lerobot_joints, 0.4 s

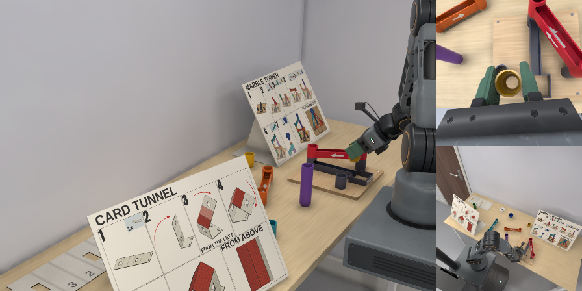R joints 67 23 136 89 43 29, 318 -275 130, 73 4 -69, 6 -100 0, 33. Torso joints 522. Base. Camera -129 1234 765, 48 -79 -38, -85 -52 0
{"j1.pos": 66.7, "j2.pos": 22.9, "j3.pos": 136.4, "j4.pos": 89.1, "j5.pos": 43.2, "j6.pos": 29.3, "grip.pos": 35, "t1.pos": 522.4, "forward.pos": 0.0, "left.pos": 0.0, "turn_left.pos": 0.0}

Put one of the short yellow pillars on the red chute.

{"j1.pos": 65.5, "j2.pos": 21.2, "j3.pos": 134.9, "j4.pos": 111.2, "j5.pos": 33.0, "j6.pos": 31.4, "grip.pos": 0, "t1.pos": 522.4, "forward.pos": 0.0, "left.pos": 0.0, "turn_left.pos": 0.0}
